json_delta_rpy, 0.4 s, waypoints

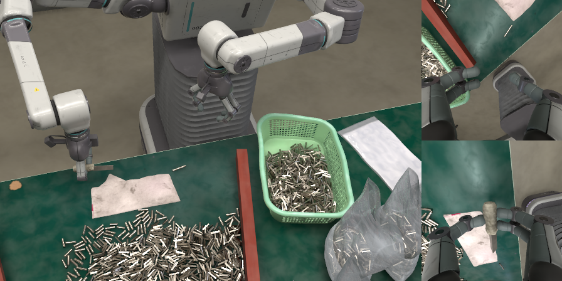R 554 -489 51, 0 -1 -100, -98 18 0, 14, tips 0 -18 129, 12 14 130, -12 14 129. L 550 -141 173, 5 -2 -100, -74 -68 -3, 47, tips 0 38 138, 12 -26 131, -12 -26 131. Camera 1475 -463 1215, -61 21 -76, 28 96 5

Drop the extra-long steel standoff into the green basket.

{"right": {"position": {"x": 10.2, "y": -50.2, "z": 51.9}, "rotation": {"roll": 0.2, "pitch": 0.0, "yaw": 11.4}, "grip": 0.00, "thumb": {"thumb_x": 0.0, "thumb_y": 8.6, "thumb_z": -4.3}, "index": {"index_x": 0.0, "index_y": -7.6, "index_z": -3.2}, "middle": {"middle_x": 0.0, "middle_y": -6.5, "middle_z": -3.0}}, "left": {"position": {"x": 23.5, "y": -72.8, "z": -54.9}, "rotation": {"roll": -0.2, "pitch": -0.9, "yaw": -20.4}, "grip": 0.20, "thumb": {"thumb_x": 0.0, "thumb_y": -14.3, "thumb_z": -8.1}, "index": {"index_x": 0.0, "index_y": 9.4, "index_z": 0.0}, "middle": {"middle_x": 0.0, "middle_y": 9.4, "middle_z": 0.0}}}
